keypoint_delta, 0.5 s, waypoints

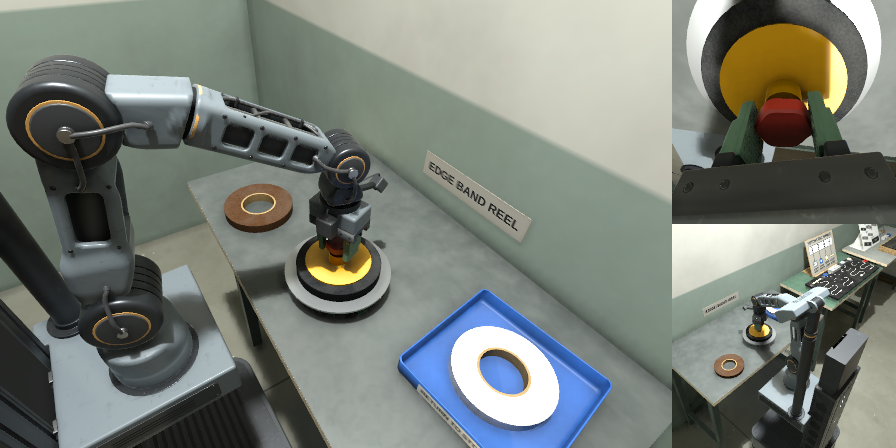R 15 496 494, 0 100 0, 81 0 -58, 44. Base. Camera 1421, 1 67 74, 100 -2 0

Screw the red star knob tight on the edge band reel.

R500500499483499517520499485 B501500500
